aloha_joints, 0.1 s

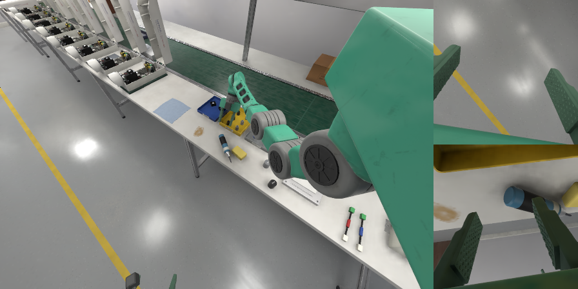R joints 70 30 35 22 144 145 -15, 258 -695 80, 17 50 -85, -95 33 0, 60. L joints -16 -40 67 80 57 -113 155, 389 41 114, 12 -38 -92, -98 -17 -6, 104. Torso joints 314. Base. Camera 211 -71 746, 9 -57 -82, -99 -15 0
[-0.279, -0.707, 1.176, 1.388, 0.987, -1.974, 2.708, 1.00, 1.214, 0.532, 0.606, 0.381, 2.507, 2.527, -0.257, 0.58, 0.314, 0.000, 0.000, 0.000]

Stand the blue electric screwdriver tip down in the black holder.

[-0.278, -0.707, 1.176, 1.388, 0.988, -1.974, 2.708, 1.00, 1.173, 0.521, 0.664, 0.303, 2.420, 2.559, -0.425, 0.58, 0.314, 0.000, 0.000, 0.000]
